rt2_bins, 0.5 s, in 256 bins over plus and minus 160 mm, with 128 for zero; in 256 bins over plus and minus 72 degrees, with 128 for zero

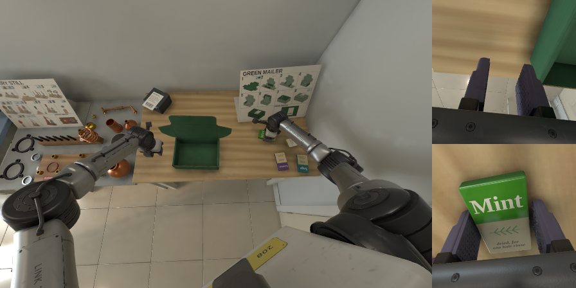R 384 -493 794, 0 0 -100, 70 -71 0, 62. L 570 91 918, 0 0 -100, -55 -83 0, 34. Base. Head -31 69. Camera 208 -29 1655, 31 -19 -93, -52 -85 0

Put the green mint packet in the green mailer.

0 128 128 129 128 128 128 120 128 128 128 128 128 128 164 128 128 128 128 128
